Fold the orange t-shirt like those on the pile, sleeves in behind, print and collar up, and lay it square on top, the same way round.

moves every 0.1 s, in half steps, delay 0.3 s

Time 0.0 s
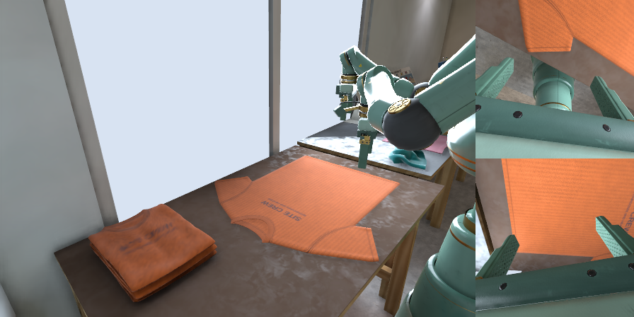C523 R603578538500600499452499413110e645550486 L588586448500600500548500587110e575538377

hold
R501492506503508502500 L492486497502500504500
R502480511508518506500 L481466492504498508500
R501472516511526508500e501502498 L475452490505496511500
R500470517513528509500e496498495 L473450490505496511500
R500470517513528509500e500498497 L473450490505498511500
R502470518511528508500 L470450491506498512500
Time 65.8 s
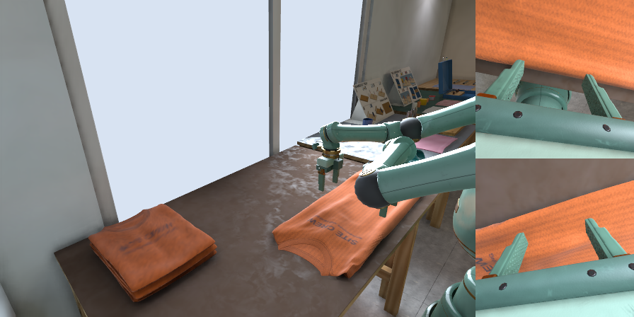C523 R581640506501600500575500567083e654585509 L621641463500600499572501570083e577585405

hold
R501502498500500500496 L498502499500500500496
R502516497 L498516499
R506532495500500500495 L500532500500500500496
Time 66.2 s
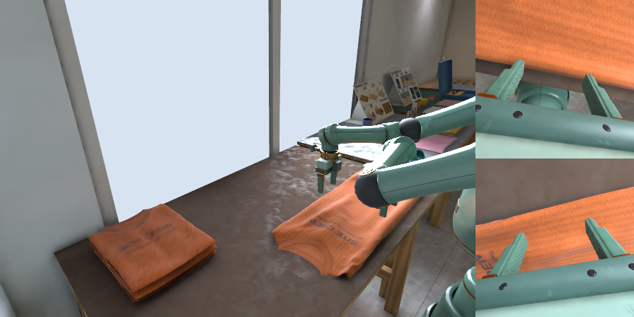C523 R580641505500600500572500570083e652585508 L621641463500600499572501570083e577585405

R509538491 L499538502
R507538493 L499538502
R505528496 L500528500
R504520498 L500520500
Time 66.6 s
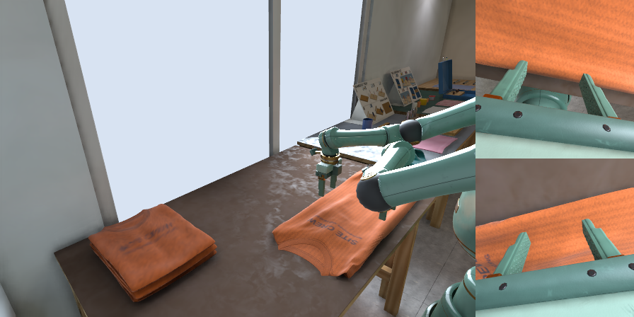C523 R580645504500600500572500570075e653586507 L620646463500600499572501570075e578587405

R503516500 L500516500
R500514500 L501514498
hold
L500502500
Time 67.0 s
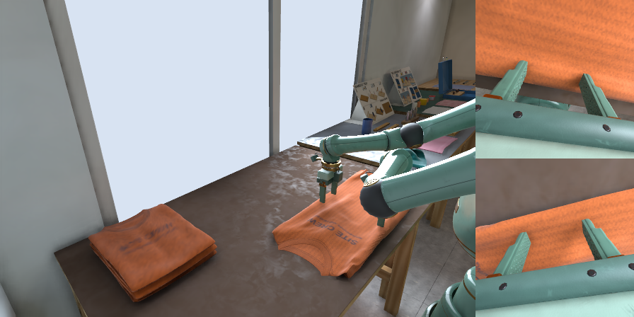C523 R581651504500600500572500570075e653589505 L620652463500600499572501570075e580591403

hold
hold
R501500498
hold
R500500500 L500500500
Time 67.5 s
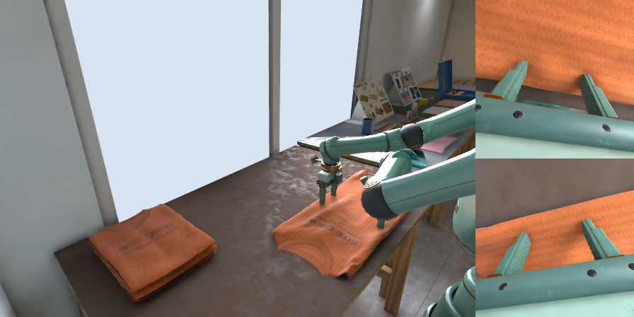C523 R581653504500600500572500570075e653589504 L620653463500600499572500570075e581592403

R500502500 L500504500
R500506500 L501506498
R501506498 L501506498
R501506498 L500506500
R501506498 L500508500
R500506500
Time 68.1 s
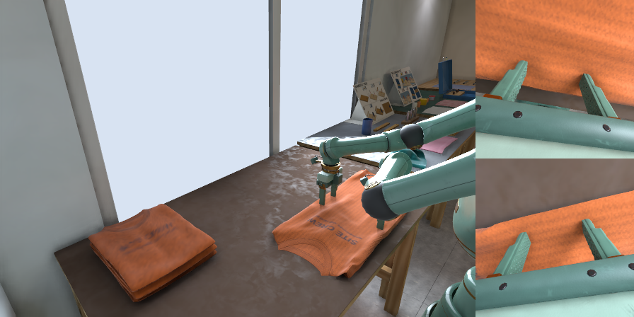C523 R581654504500600500572500570075e653590504 L620654463500600499572500570075e581592403

L501504498
hold
hold
hold
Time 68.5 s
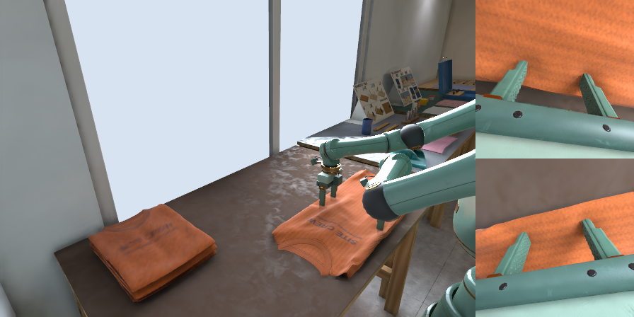C523 R581654504500600500572500570075e653590504 L620655463500600500572500570075e582593403

R501504498500500500495 L500506500500500500494
R501506498500500500490 L500506500500500500490
L501506498
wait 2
R502504501500500500494 L500506497500500500494
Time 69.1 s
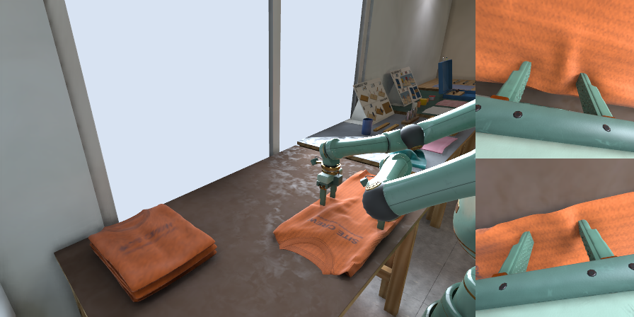C523 R581654504500600500572500570065e653590504 L620655464500600500572500570066e582593403

hold
hold
R502506501501502498495 L501506498498500499494
hold
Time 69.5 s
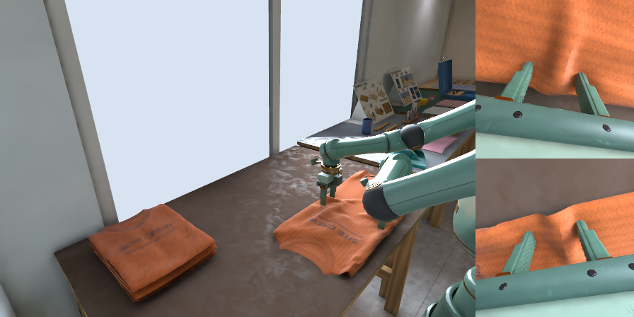C523 R581654503499600500572500570059e653590504 L620655463500600500572500570060e582593403

R502504501500500500500 L500506500500500500500
R502506501500500500495 L500506500500500500495
hold
L500506497
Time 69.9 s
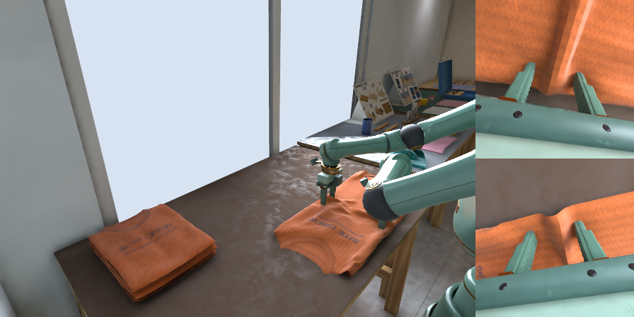C523 R581654503500600500572500569054e653590504 L620655463500600500572500570055e582593403

R502506501498500499495 L500506497500500500494
hold
hold
hold
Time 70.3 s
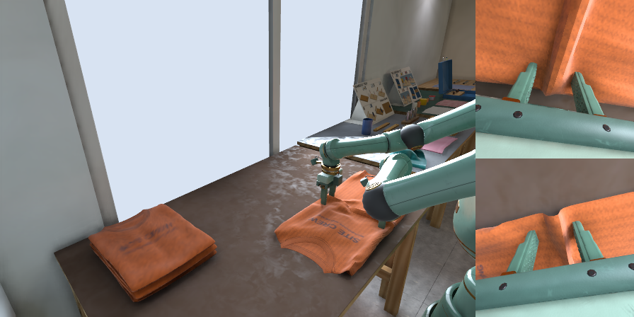C523 R581654504500600500572500569045e653590504 L620655463500600500572500570045e582593403

R503506500501500498494 L500506500498500499495
hold
R502506501500500500500 L501506498500500500500
hold
R503506500500500500495 L498506499500500500494
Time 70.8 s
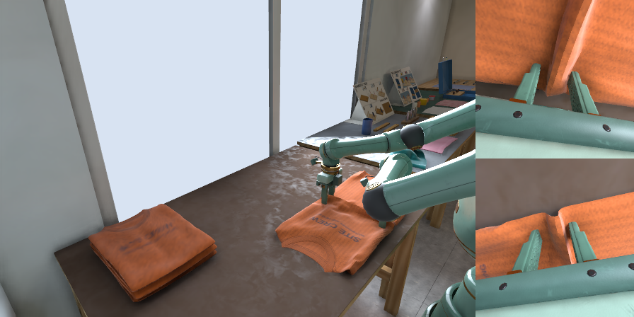C523 R581654503500600500572500570040e653590504 L620655463500600500572500569041e582593403

hold
hold
hold
R502506501500500500494 L501506498500500500494
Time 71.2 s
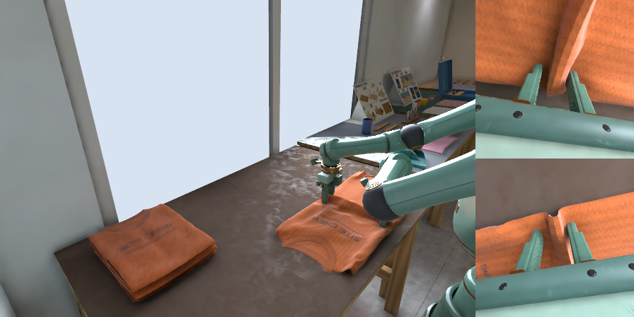C523 R581654503500600500572500570035e653590504 L620655463500600500572500569035e582593403

hold
hold
hold
R503506500501500498495 L498506499498500499495
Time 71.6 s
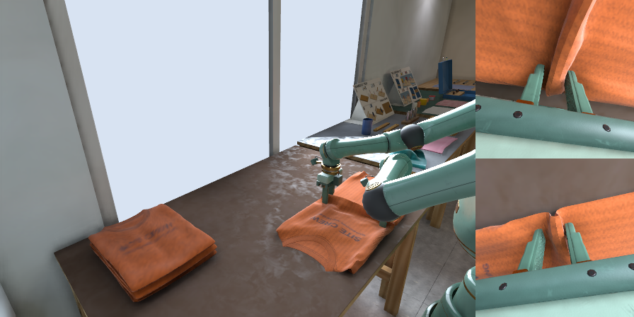C523 R581654503499600500572501570030e653590504 L620655463500600500572500569030e582593402

hold
R502506501
hold
R502506501498500499494 L501506498500500500493
hold
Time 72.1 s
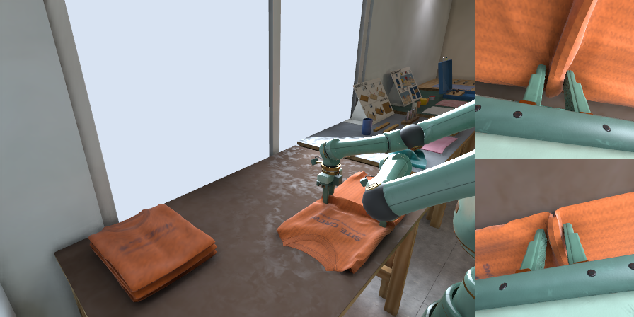C523 R581654503500600501572500570026e653590504 L620655463500600500572500569026e582593403

hold
hold
R503506500500502500494 L500506500500500500494
hold
hold
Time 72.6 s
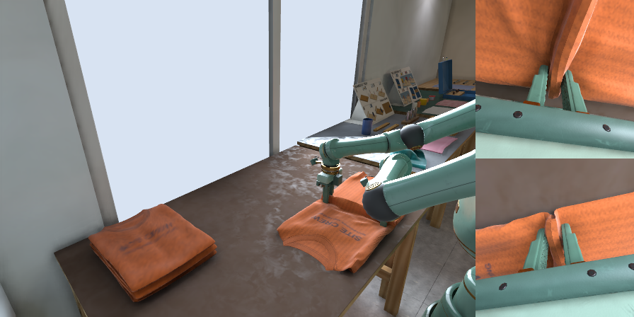C523 R581654504500600500572500570021e653590504 L620655463500600500572500569021e582593402

hold
R502506501500500500492 L500506497500500500492
R502506501500500500492 L500506497500500500492
R502506501501500498495 L498506499500498500495
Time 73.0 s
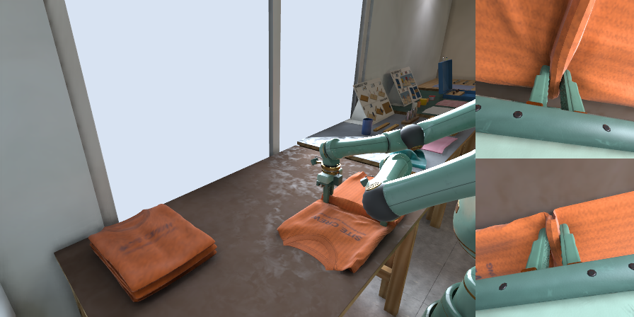C523 R581654503500600500572500569016e653590504 L620655463500600500572500569017e582593402

R503506502501500498495 L498506499499498502495
R503506502500500500495 L500506497497500500495
hold
L498506499500500500500
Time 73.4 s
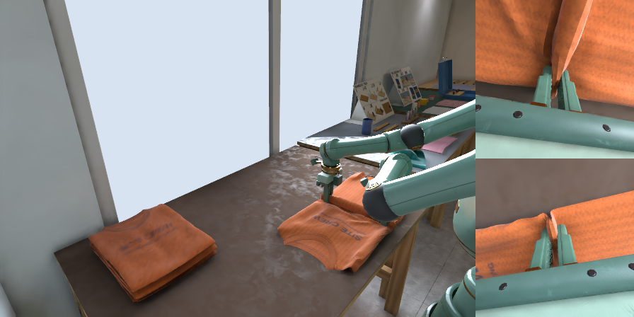C523 R581654503500600500572500569008e653590504 L620655463500600501572500570009e582593402

hold
hold
hold
R502494501 L500494497
